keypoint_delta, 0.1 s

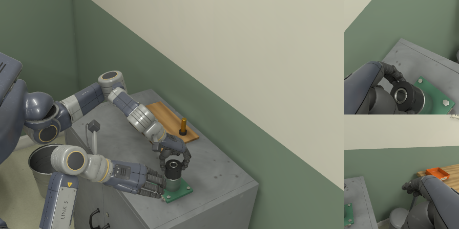R -33 802 822, 24 85 47, 97 -18 -17, 96, tips 15 -12 123, 21 106 124, 4 106 125, -13 107 122, -28 104 102. L 66 976 1078, 0 100 0, -97 0 -25, 50, tips 15 -14 124, 23 -79 125, 6 -79 125, -10 -40 60, -21 -40 54. Base. Camera 1079, 4 58 82, 100 -6 0

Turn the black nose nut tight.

R500500501501499499501499499 L500500500514500530486500472t501477496i499511498m500512497r500499498l500499498 B500500500
